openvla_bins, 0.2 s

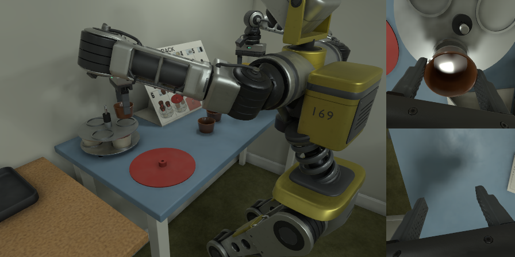R 232 -233 1075, 1 89 46, -87 -22 44, 70. L -236 -74 874, 0 89 46, -49 -40 78, 66. Base. Camera 463, 0 -89 -46

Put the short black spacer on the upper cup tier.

128 128 128 128 128 128 162 128 131 130 128 128 128 145 128 128 128
